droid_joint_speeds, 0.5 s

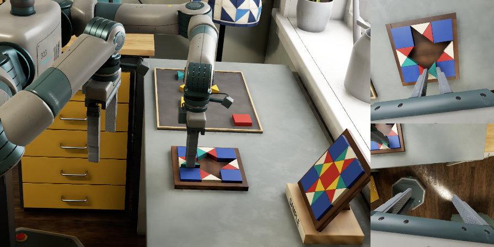R joints 108 69 -72 132 -60 111 -111, 381 -352 227, 0 0 -100, 0 -100 0, 128. L joints 97 7 -97 92 97 -84 98, 560 -77 40, 0 0 -100, 22 -97 0, 27. Torso joints 632. Camera 706 -1547 967, -10 87 -48, 98 16 8

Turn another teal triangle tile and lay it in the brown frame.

[0.00, 0.00, 0.00, 0.00, 0.00, 0.00, 0.00, 0.00, -0.01, -0.01, 0.00, 0.01, -0.01, 0.00, 0.02, 0.83, 0.000]
